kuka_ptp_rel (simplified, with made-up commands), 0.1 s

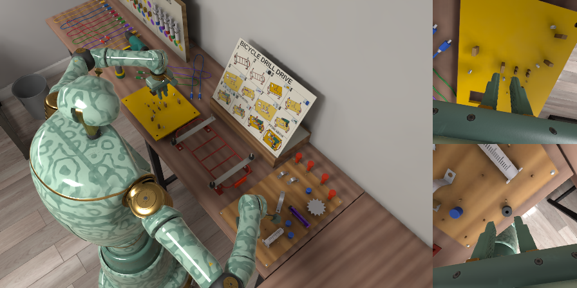R joints 109 98 -122 129 103 -92 96, 289 -426 75, 0 0 -100, -58 -81 0, 31. L joints 77 51 -76 103 115 -112 -8, 472 261 110, 0 0 -100, -100 9 0, 18. Torso joints 363. Base. Camera -129 -698 1349, 39 40 -83, 72 -70 0

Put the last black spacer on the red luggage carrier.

R: PTP_REL {A1 -0.06, A2 0.00, A3 -0.05, A4 -0.05, A5 -0.11, A6 0.12, A7 -0.08}
L: PTP_REL {A1 -0.02, A2 0.00, A3 0.02, A4 -0.05, A5 -0.01, A6 0.01, A7 -0.06}
